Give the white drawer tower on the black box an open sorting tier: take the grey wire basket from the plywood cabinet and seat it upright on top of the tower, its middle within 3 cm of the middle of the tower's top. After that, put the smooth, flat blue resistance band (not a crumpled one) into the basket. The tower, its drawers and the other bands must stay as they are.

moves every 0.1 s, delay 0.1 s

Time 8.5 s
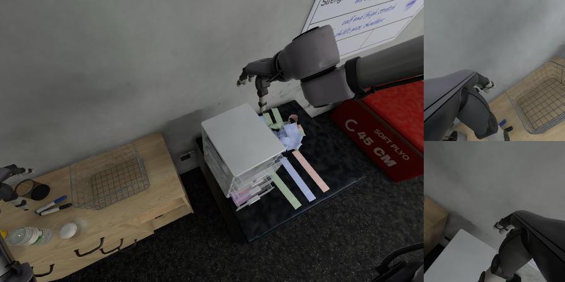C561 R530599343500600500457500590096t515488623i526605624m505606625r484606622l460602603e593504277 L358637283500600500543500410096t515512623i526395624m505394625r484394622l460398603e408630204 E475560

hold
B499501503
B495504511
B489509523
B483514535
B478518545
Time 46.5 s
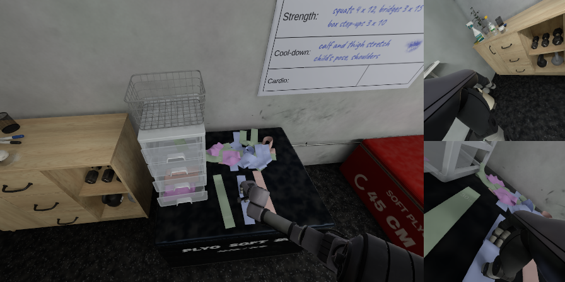C546 R544728365499600501489499599037t515515625i522568625m505566626r488561622l468568610e591650278 L350642208500600500579500439096t515512623i526395624m505394625r484394622l460398603e430636160 E447546

Rt500503500m500494500r500495500l501494500
Rt501505499m500499499r500502500l500498500
Rt502521496i499492498m500496498
Rt503537490i499484496m500492497
Rt505545483i498479493m500489495
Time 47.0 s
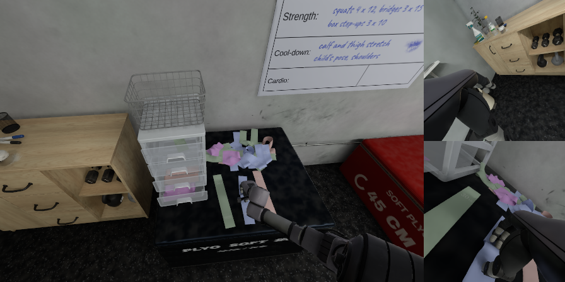C546 R544729365499600500489500599032t515518624i522568625m505561625r488559622l469561610e591650278 L350642208500600500579500439096t515512623i526395624m505394625r484394622l460398603e431636160 E447546

R501501500t504531486i499483494m500489496r500498500l501497500
R500497499t503520490i499487495m500491497r500495500l501495500
R500492499t503520490i499485495m500490498l501495500
R500485500t503521489i499484495m500490497r500496500l501495499
R501476501t503523488i499482494m500489496r500496500l501496499
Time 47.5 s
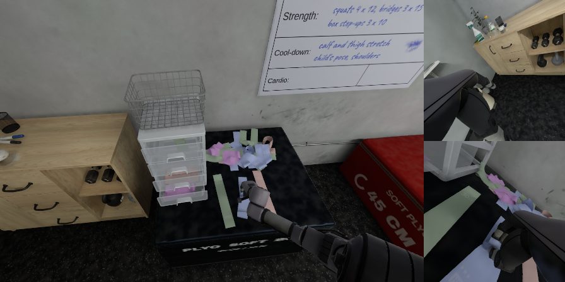C546 R544728365499600500489500599000t516544619i521558623m505554623r488556622l470557610e592649278 L350642208500600500579500439096t515512623i526395624m505394625r484394622l460398603e430636160 E447546

R500468501t503525487i498482493m500488496r500495500l501496500
R500460501t504526486i498481492m500488495l501497500
R500454502501499500500t504528485i498480491m500487494r500496500l501496500
R500449505504498500500i498479491m500487494
R500448507506497501500t504529484r500498500
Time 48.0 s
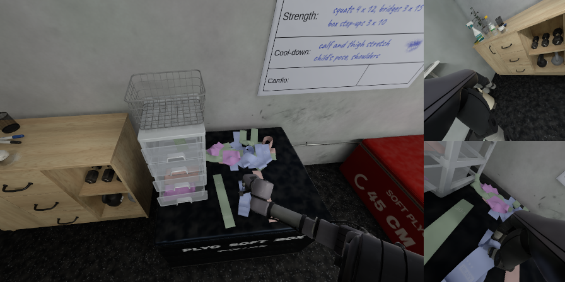C546 R545710365499600501489499599000t516543621i521556624m505551625r489550622l471551609e603641283 L350642208500600500579500439096t515512623i526395624m505394625r484394622l460398603e430636160 E447546

R499451509508495501500m500486493r500498500l500498500
R499459510509495501500t504530483i498478490m500486493
R499471509508496501500
R499482506505497501500t504531483m500485493
R499491503503498501500i498478489
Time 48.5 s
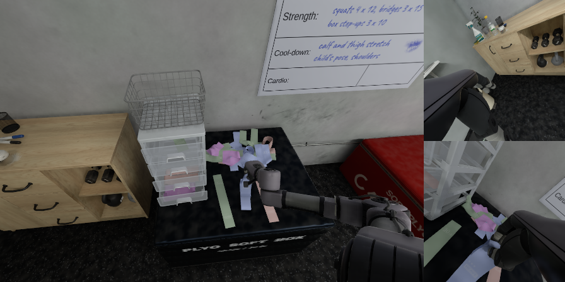C546 R544688370497599515482485597000t516542621i521555625m505550626r489547622l472548609e616622295 L350642208500600500579500439096t515512623i526395624m505394625r484394622l460398603e430636160 E447546

Rt504532482
Ri498477489m500485492
hold
hold
R497496504t505533481
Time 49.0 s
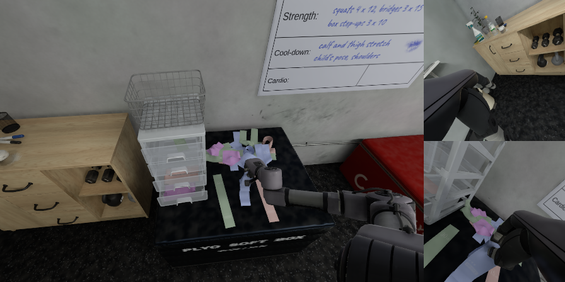C546 R544685371496598517480482596000t516542622i521555625m505550627r489547622l472548609e618619297 L350642208500600500579500439096t515512623i526395624m505394625r484394622l460398603e430636160 E447546

R494491509502500500500i498477489
R488483517504500501500
R484477523505501501500
R479470529505501501500t505534481i498476489
R476464532506500501500
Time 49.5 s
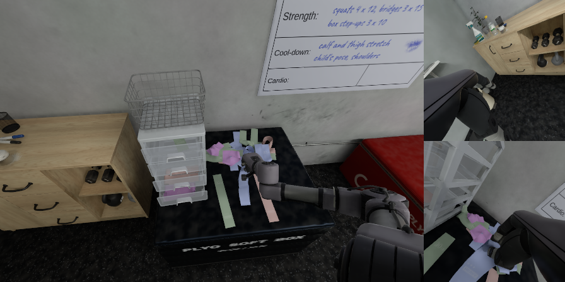C546 R541681376496598521481479596000t516542622i521555626m505550627r489547622l472548609e615620300 L350642208500600500579500439096t515512623i526395624m505394625r484394622l460398603e430636160 E447546

R476460533507500501500i498476488
R477458532507500502500t505535480i498475488
R478457530506500502500
R478455529506500502500
R479454526505500502500
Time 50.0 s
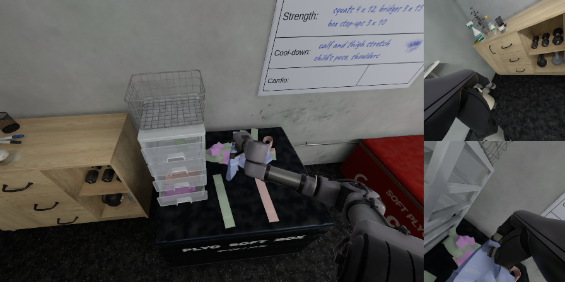C546 R528659394493595531482468593000t516542623i521555626m505550627r489547622l472548609e603625307 L350642208500600500579500439096t515512623i526395624m505394625r484394622l460398603e431636161 E447546

R480452525505500502500
R482451522505500502500
R483450520505499502500
R484448519504499502500
R485447518504498502500
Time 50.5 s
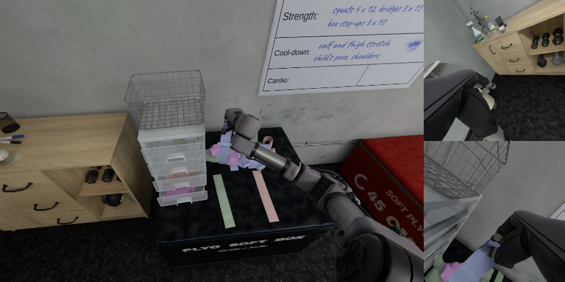C546 R518634406489592539482460590000t516542623i521555626m505550627r489547622l472548609e588626316 L350642208500600500579500439096t515512623i526395624m505394625r484394622l460398603e431636160 E447546

R486445515504498503500
R488446513504498503500
R490445510504497502500
R490444508504496502500t505535479
R492442507505496502500
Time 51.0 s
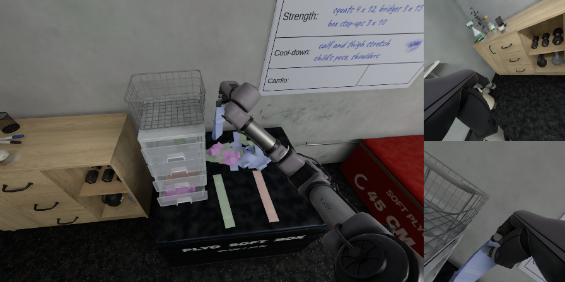C546 R511609414484589543481454587000t516542623i521555626m505550627r489547622l472548609e573621324 L350642208500600500579500439096t515512623i526395624m505394625r484394622l460398603e431636160 E447546

R493443505505496502500
R495442502505496502500
R497443500504495502500
R498442499505494502500
R500442497505494502500
